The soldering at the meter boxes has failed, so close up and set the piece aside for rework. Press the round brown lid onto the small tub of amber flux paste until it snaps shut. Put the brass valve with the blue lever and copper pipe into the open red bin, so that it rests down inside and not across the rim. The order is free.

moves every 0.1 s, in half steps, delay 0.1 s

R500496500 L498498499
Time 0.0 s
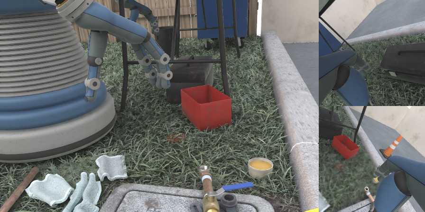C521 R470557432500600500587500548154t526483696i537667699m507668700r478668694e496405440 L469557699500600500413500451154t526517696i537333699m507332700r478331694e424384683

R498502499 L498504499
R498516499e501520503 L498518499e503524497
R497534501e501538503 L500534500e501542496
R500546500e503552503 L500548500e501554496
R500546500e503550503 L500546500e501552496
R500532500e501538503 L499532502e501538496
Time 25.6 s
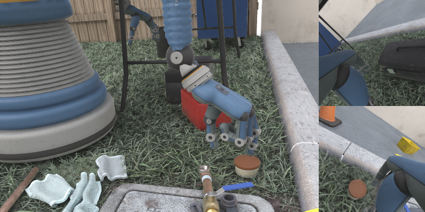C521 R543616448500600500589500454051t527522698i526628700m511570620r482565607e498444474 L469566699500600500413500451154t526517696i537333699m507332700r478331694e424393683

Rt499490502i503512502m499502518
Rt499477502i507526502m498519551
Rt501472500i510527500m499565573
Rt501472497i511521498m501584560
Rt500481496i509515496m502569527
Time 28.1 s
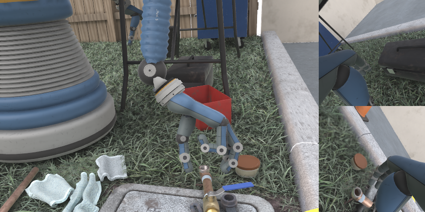C521 R522622434497594466600500492079t527522698i541626700m511627700r482565607e494455485 L469566699500600500413500451154t526517696i537333698m507332700r478331694e424393683

Rt500507499i500496499m500496499r500500499
Rt499499500i500502500m500500501r500500501
R500500500t499503500i500497500m500496500
R498514499500498500500t500504501i500496501m500496501
R496530501i500496501m500495500
R494546500t500504500i500496500m500495500
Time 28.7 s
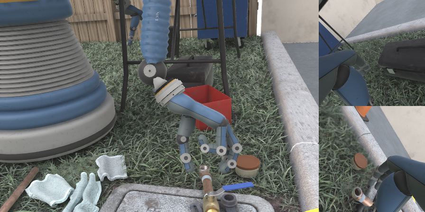C521 R522623434497594466600500492068t526528698i541622700m511622700r482565606e493456484 L469566699500600500413500451154t526517696i537333698m507332700r478331694e424393683

R497552501501498498500t500505500i500494500m500494500
R497550501m500495500
R499540504t500504500i500495500m500495500
R499524502t500504500i500495500m500495500
Rt500505500i500494500m500495500
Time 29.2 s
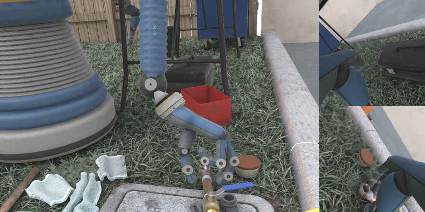C521 R521633434497594466600501493054t527534698i541614700m511614700r482565606e486465484 L469566699500600500413500451154t526517696i537333698m507332700r478331694e424393683

Rt500505500i500495500m500495500
Rt500505500i500494500m500495500
Rt499505500i500495500m500495500
Rt499505500i500495500m500495500
Rt500505500i500494500m500495500
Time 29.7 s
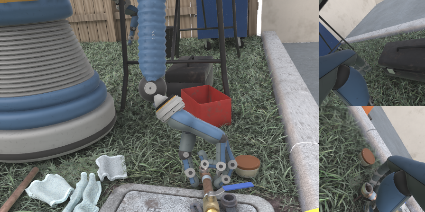C521 R521635435498594466600500494039t527541698i541605700m511606700r482565606e484467484 L469566699500600500413500451154t526517696i537333698m507332700r478331694e424393683

Rt500506500i500498500m500495500
Rt500506500i500500499m500495500
Rt500506500i500501500m500495500
Rt500501500i500501500m500495500
Rt500507498i500496499m500497498r500500499
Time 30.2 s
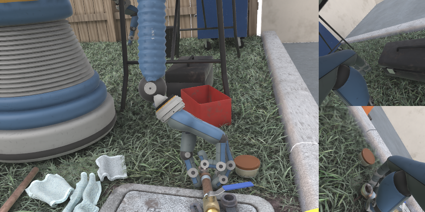C521 R521635435498594466600500494026t527549699i542603700m511599700r482565606e484467484 L469566699500600500413500451154t526517696i537333698m507332700r478331694e424393683

Rt502520493i499490497m500491495r500501496
Rt503533489i498484496m499486493r500500495
R500496500t503534488i498484495m499484493r500500495
Ri498484495m499483493r500500495
Ri498484495r500500495
Rr500501496
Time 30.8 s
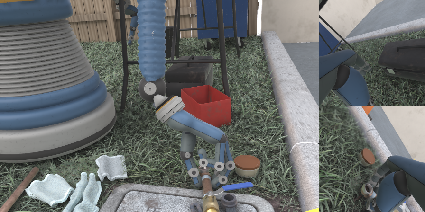C521 R521635435498594466600500494022t527552698i542601699m511598699r482565600e484468484 L469566699500600500413500451154t526517696i537333699m507332700r478331694e424393683

Rr500501496
Rr500501496
Rr500501496
hold
R500492500r500502497
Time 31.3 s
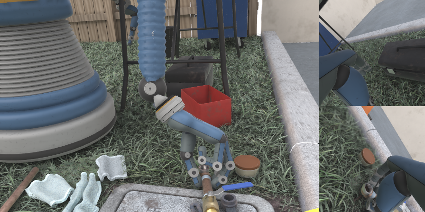C521 R521635435498594466600500494022t527551698i542600699m511598699r482566593e484467484 L469566699500600500413500451154t526517696i537333698m507332700r478331694e424393683

R498478499
R499458497
R499442496
R500434494
R499428491
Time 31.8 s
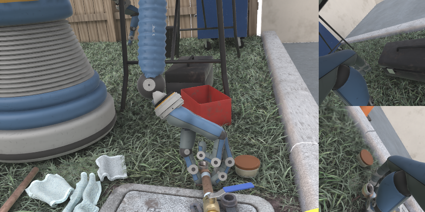C521 R521631434499594466600499494022t527552698i542600699m511598700r482568590e487464484 L469566699500600500413500451154t526517696i537333698m507332700r478331694e424393683

R499424491
R500418487
R500414481
R500412477
R497412471i498489496m498482491r499501500
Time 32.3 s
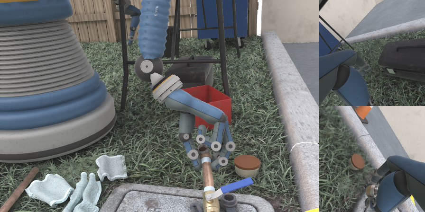C521 R521617432499594466600499494018t528554697i542597698m511599700r482568590e496451483 L469566699500600500413500451154t526517696i537333698m507332700r478331694e424393683

R497410465
R496412463
R499408468t500527490m500480491
R497406478
R500400487t497524491i499494498m500479490
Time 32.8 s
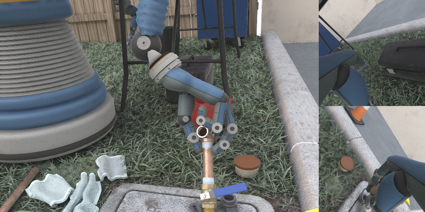C521 R521601426499594466600499494012t531558696i541592697m510599700r481569590e503435477 L469566699500600500413500451154t526517696i537333698m507332700r478331694e424393683

R499398496
R501394504t495524491i499498500
R498394516t495526490i499497499m499477489
R498402542
R496416566498500499500
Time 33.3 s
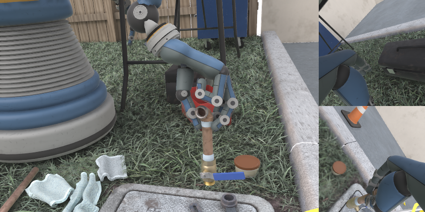C521 R520582426498594467600500494010t531559696i540590696m511599700r481569590e508417475 L469566699500600500413500451154t526517696i537333698m507332700r478331694e424393683

R495438594498498499500e517446561
R495456613t494526490i500497500m498476489
R492472624501498498500
R492480631501498498500
R492484633
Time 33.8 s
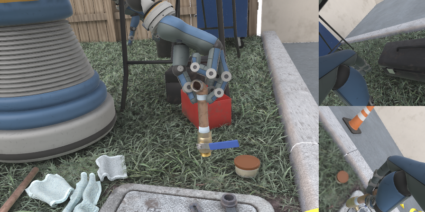C521 R520570445500594467600498495010t531559696i541589697m511600700r481569590e512405489 L469566699500600500413500451154t526517696i537333698m507332700r478331694e424393683

R492486633501498498500t493525490i500498499
R491486635
R489486634501496498500
R491486635t493525491i500499500m499475488
R491486635503496499500
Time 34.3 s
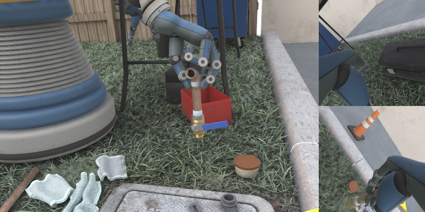C521 R518569469501594467600497496010t530559696i541589697m511600701r481569590e512404504 L469566699500600500413500451154t526517696i537333699m507332700r478331694e424393683

R492486633
R492484633503498499500
R491484635503498497500t492525490m499474487e482490581
R491484628e482488576
R491486611e481494566
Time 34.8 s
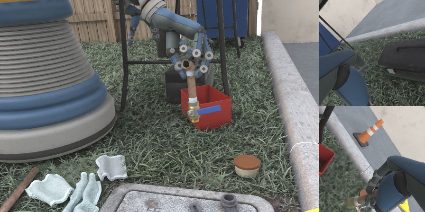C521 R517567495503595468600496497010t530559696i541589697m511600701r481569590e509402521 L469566699500600500413500451154t526517696i537333698m507332700r478331694e425393683

R493488587501498498500
R495490556t492525490i500501500
hold
hold
hold
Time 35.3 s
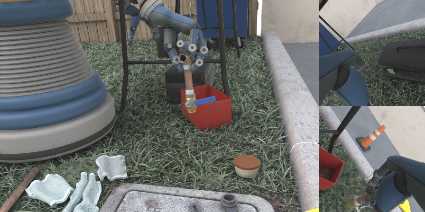C521 R516566511504595468600495498010t529559696i541590697m511600701r481569590e507401531 L469566699500600500413500451154t526517696i537333698m507332700r478331694e425393683

Rt491524490m499473486
hold
hold
Re509500475
Re515508446
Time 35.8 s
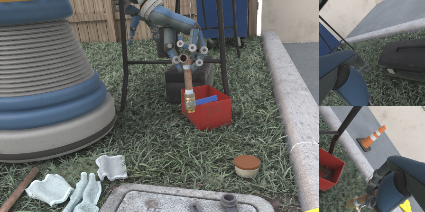C521 R516566512504595469600495498012t528557697i541590697m513600701r481569590e507400531 L469566699500600500413500451154t526517696i537333698m507332700r478331694e425393683

Re521510423
Re521512410
Re518518405
R498494499e515518408
Re511522407
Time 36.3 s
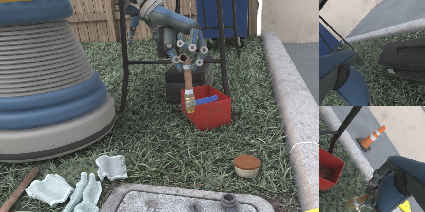C521 R516566512504595468600495498012t527557697i541590697m513600701r481569590e510402518 L469566699500600500413500451154t526517696i537333698m507332700r478331694e425393683

Ri500501501e508524405
Re504524408
Re502524410
Re498528415
Re497524425
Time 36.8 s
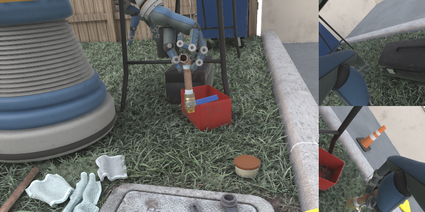C521 R516566512504595468600495498013t527557697i541591698m513600701r481569590e512406500 L469566699500600500413500451154t526517696i537333698m507332700r478331694e425393683

hold
Rm496472485
hold
Rt497526491i498492497m497476488
hold
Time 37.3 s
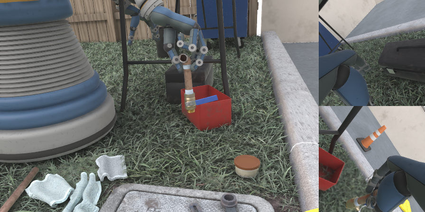C521 R516566512504595469600495498012t526557696i541591698m510600700r481569590e511409490 L469566699500600500413500451154t526517696i537333698m507332700r478331694e424393683

hold
R502490507498490499500t495525491i500500499m500474487
R502490511497480501500
R505488521497468501500
R507486523497462501500
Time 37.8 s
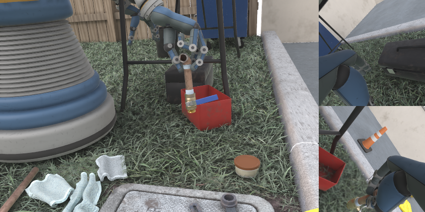C521 R516566512505595469600495502010t527557697i540586695m510600700r481569590e511409490 L469566699500600500413500451154t526517696i537333698m507332700r478331694e425393683

R508486526499458502500e502482507
R507486528499456502500e502480501
R507486528499456502500e502478501
R507484528497456501500
R508486526497456501500
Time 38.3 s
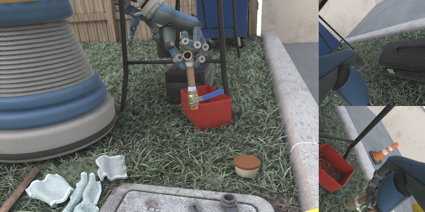C521 R518565517513595471595497530010t527557697i540586695m510600700r481569590e512405491 L469566699500600500413500451154t526517696i537333698m507332700r478331694e425393683

R508486526499456502500
R510486527499456502500
R510486527499456502500i500501501m499473486
R508486526499456502500
R510486527499456502500
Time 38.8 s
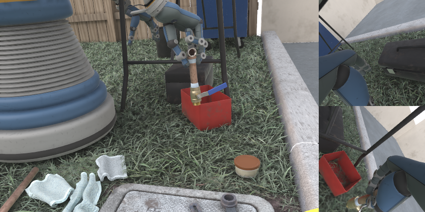C521 R521564523519595475582499558010t527557697i540586695m510600700r481569590e512399492 L469566699500600500413500451154t526517696i537333698m507332700r478331694e425393683

R509488524499456502500
R510488525499456502500e499482496
R510490525497456501500e500484489
R510490525499456502500e499490491
R509490524499456502500
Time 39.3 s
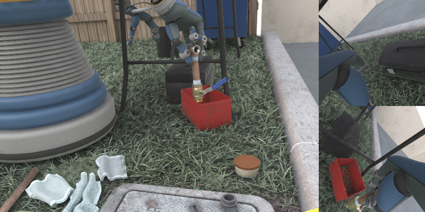C521 R524563529525595482558500582010t527557697i540587696m510600700r481569590e512394491 L469566699500600500413500451154t526517696i537333698m507332700r478331694e425393683

R509490524499456502500
R510492525499456502500
R510494525499456502500
R510492525500456500500
R510492525500456500500
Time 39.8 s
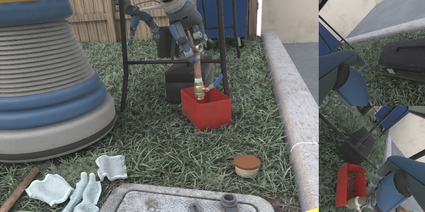C521 R526563534527596489533502594010t527557697i540587696m510600700r481569590e512391490 L469566699500600500413500451154t526517696i537333698m507332700r478331694e425393683

R510492525500456500500
R513492524499456502500
R513492524499458502500
R513492524499460502500
R510492518500466500500e497514471
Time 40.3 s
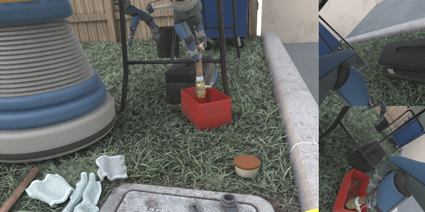C521 R528563540528596498499503600010t527557697i540587696m510600700r481569590e512391485 L469566699500600500413500451154t526517696i537333698m507332700r478331694e424393683

R508492513500472500500e498514480
Rt494525491
hold
R501492504
R497494501503500499500
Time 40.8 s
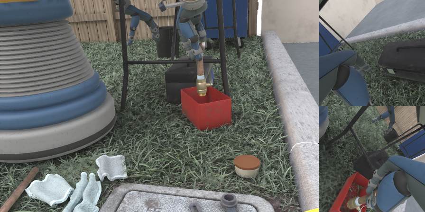C521 R530563542527596501484503599011t526557697i540587696m510599700r481569590e512392483 L469566699500600500413500451154t526517696i537333698m507332700r478331694e425393683

hold
hold
hold
R497516503501500496500
R499542504499502496500
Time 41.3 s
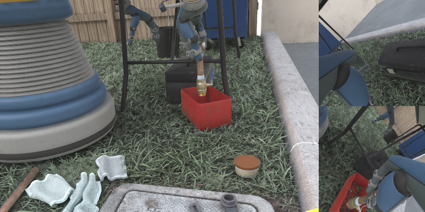C521 R530563542527596502484502599011t526557697i540587696m510599700r481569590e512393482 L469566699500600500413500451154t526517696i537333698m507332700r478331694e425393683

R496570505500502494500
R497584508501504492500
R495588509501508492500
R494588506501512492500e490600528
R494582506500516494500e487596525
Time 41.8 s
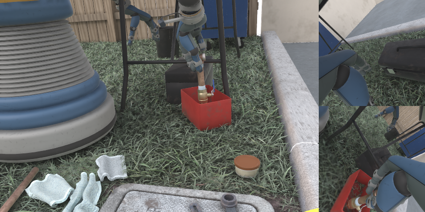C521 R530577543529596501486503599011t526557697i540587696m510599700r481569590e512405487 L469566699500600500413500451154t526517696i537333698m507332700r478331694e425393683

R492574506502518494500
R492560506501520496500
R490546503501520496500
R490534503501520498500
R492524504501518498500
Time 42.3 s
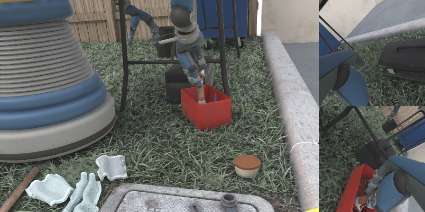C521 R529593544531595498499503600011t526557697i540587696m510599700r481569590e509420491 L469566699500600500413500451154t526517696i537333698m507332700r478331694e425393683

R493522502501514498500
R493520502
R496512501
hold
hold
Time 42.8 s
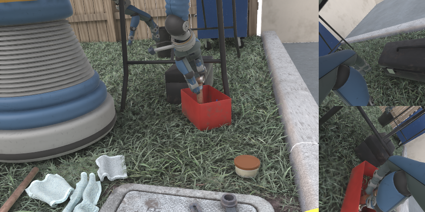C521 R528599544531595495507503600011t526557697i540587696m510599700r481569590e507427494 L469566699500600500413500451154t526517696i537333698m507332700r478331694e425393683

hold
R497494501500504500500
R496496505499510502500
R493496508499520504500
R491494514500530506500
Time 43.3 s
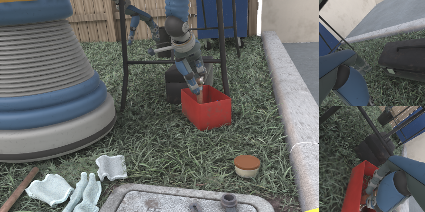C521 R528599544530595495509503600011t526557697i540587696m510599700r481569590e507427494 L469566699500600500413500451154t526517696i537333698m507332700r478331694e425393683

R490492516501538509500
R492492518501542509500
R490492522500542511500
R490494524502542511500
R491494525502542511500t496525491i500497498m499475486
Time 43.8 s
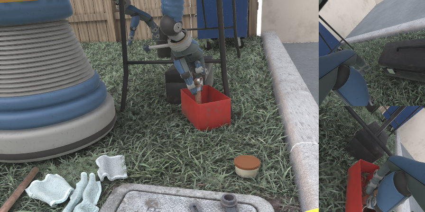C521 R526600547522597489533503594011t526556697i540587696m510599700r481569590e507427499 L469566699500600500413500451154t526517696i537333698m507332700r478331694e425393683

R493496525505542510500
R493496525507542511500
R496498524507542511500e495514515
R497498527509542512500e495516515
R498500529509542512500t501527491e493518513
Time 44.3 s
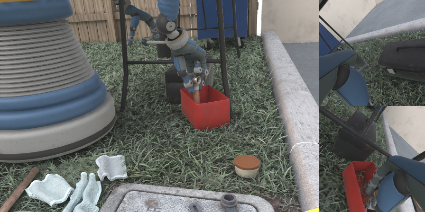C521 R525600551511598487558504581012t522554697i540584694m510599699r481569590e507427503 L469566699500600500413500451154t526517696i537333698m507332700r478331694e425393683

R500500532511542512500
R502502530511540510500t505529490m499476488
R504504531511540510500
R507506530514540509500t508531490
R508508530514540509500
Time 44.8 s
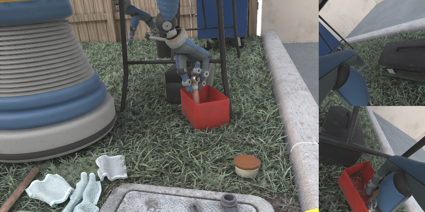C521 R525600557500600491578505562012t520553697i540584694m510597697r481569590e507429505 L469566699500600500413500451154t526517696i537333698m507332700r478331694e425393683

R508508526516540510500t498520493i500499500m500482491
R505516529518538508500t504517493i499496500m501498502
R504516531521534507500t504518493m500497502
R494518530523520506500t500492505i502507505m501508508r501495516
R487516525524508504500t500492505i502505504m501505506
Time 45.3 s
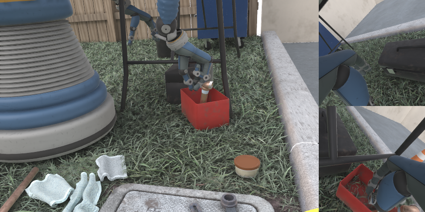C521 R526603563492600503592506540000t527570693i540586696m510584694r481569590e505434504 L469566699500600500413500451154t526517696i537333698m507332700r478331694e425393683

R486510516t500494504i501503503m501503505
Rt500501501i500496500m500497501r500500504
Rt500503500i500494500m500495500
Ri500494500
Rt500504499i499497499m500497499
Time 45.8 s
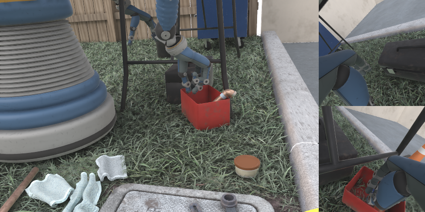C521 R525605567491599513593504537000t527565698i542588700m511586700r482564606e502440499 L469566699500600500413500451154t526517696i537333698m507332700r478331694e425393683

R501494498500498500500t501508497i499498498m499497498r500500499
R503486492499490497500t500499499i500506500m500504499
R505478485498480495500t500486500i501516501m500514500r500501500
R509472475496470492500t500479501i501516501m500519501r500500501
R511472470496464492500t500482501i500513500m500515501
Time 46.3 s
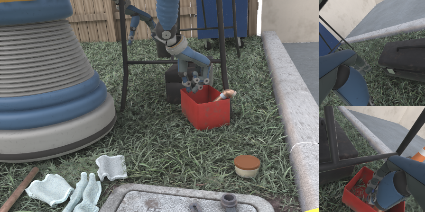C521 R525604567491599512591503541000t527564697i542591700m511589699r482565606e503439498 L469566699500600500413500451154t526517696i537333698m507332700r478331694e425393683

R511476468496460492500
R509484467496458492500i500502500
R509492467496458492500
R512496466499458491500
R513498464499458491500
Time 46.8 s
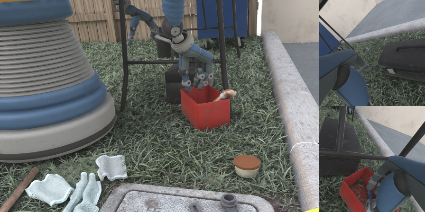C521 R527601561494600508577499564032t527546698i542604700m511604700r482564607e505435490 L469566699500600500413500451154t526517696i537333698m507332700r478331694e425393683

R511500463497456490500
R509500463497456490500
R511500463497458490500
R511500463497460490500
R511500462497462490500e487518466
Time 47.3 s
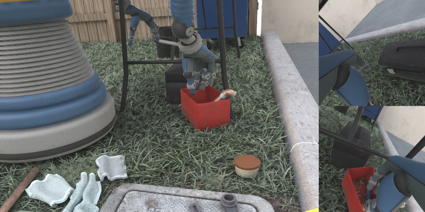C521 R530601554499600504554497584032t527546698i542604700m511604700r482564607e503436480 L469566699500600500413500451154t526517696i537333698m507332700r478331694e425393683

R511500463497462490500e498506499
R511500463497460490500e509494535
R507500467497458490500
R507500467496456492500
R508500465494456492500
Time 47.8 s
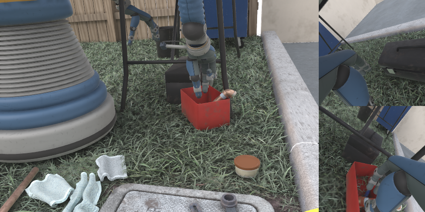C521 R533602546505600503526495596032t527546698i542604700m511604700r482564607e503436480 L469566699500600500413500451154t526517696i537333698m507332700r478331694e425393683

R508500465494456492500
R509498463494456492500
R511500463494456492500
R508506465494458492500
R509516467494460492500
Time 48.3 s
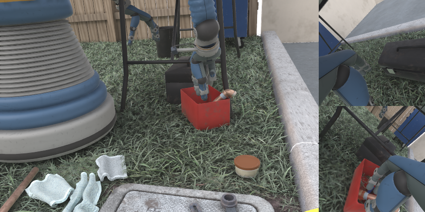C521 R535603539510599503498497600032t527546698i542604700m511604700r482564607e504435487 L469566699500600500413500451154t526517696i537333698m507332700r478331694e425393683

R506534477494470492500
R503552484
R499560496
R499558497
R499540502
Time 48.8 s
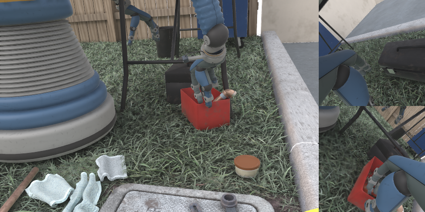C521 R536612535513599503479499598032t527546698i542604700m511604700r482564607e499447495 L469566699500600500413500451154t526517696i537333698m507332700r478331694e425393683

hold
hold
hold
hold
Rt500504500i500496500m500496500
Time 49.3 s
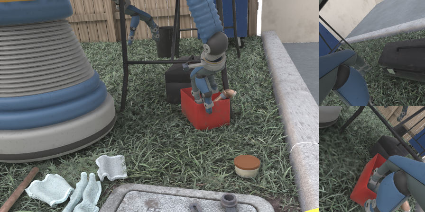C521 R537616535514599503479500598032t527546698i542604700m511604700r482564607e497451496 L469566699500600500413500451154t526517696i537333698m507332700r478331694e425393683

Rt500505500i500495500m500494500
Rt500505500i500494500
Rt500504500i500494500m500494500
Rt500504500i500494500m500494500
Rt499504500i500494500m500494500
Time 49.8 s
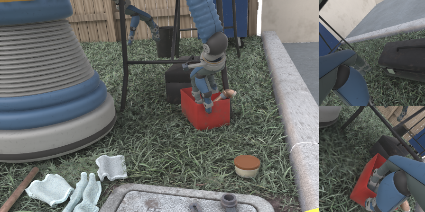C521 R537616535514599503479500598020t527551698i542597700m511597700r482564607e497451496 L469566699500600500413500451154t526517696i537333698m507332700r478331694e425393683

Rt499504500i500494500m500494500
Rt500504500i500494500m500494500
Rt500504500i500494500m500494500
Rt500504500i500494499m500499499
Rt500504500i499499499
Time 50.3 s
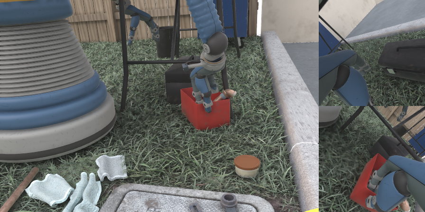C521 R537616535514599503479500598006t527558698i542589700m511589701r482564607e497451496 L469566699500600500413500451154t526517696i537333698m507332700r478331694e425393683

Rt500505500
Rt500505500
Rt500501499i500498499m500499499
Rt500505498i499495499m500496499r500500497
Rt501509496i499492498m499493497r500500495
